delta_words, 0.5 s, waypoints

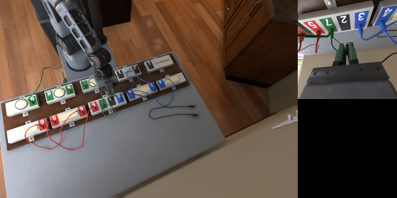R -102 760 357, 19 87 -45, 90 2 43, 11. Base. Camera 867, 10 91 41, 99 -11 0

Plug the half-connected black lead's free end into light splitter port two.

R left 3 down 15 away 4 tipaway 1 cw 2 tipright 1 close 11 B500500500
